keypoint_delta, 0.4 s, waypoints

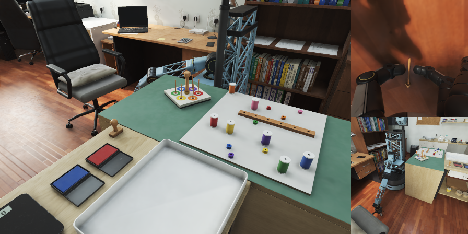R -417 1381 1922, 3 100 2, 85 -4 52, 17, tips 0 -21 157, 30 125 157, 0 19 160, -30 125 157. Base. Camera 1390, -1 56 83, 100 2 0

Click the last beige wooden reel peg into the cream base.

R500505501496501497504500502t500500500i500500500m500500500r500499500 B500500500
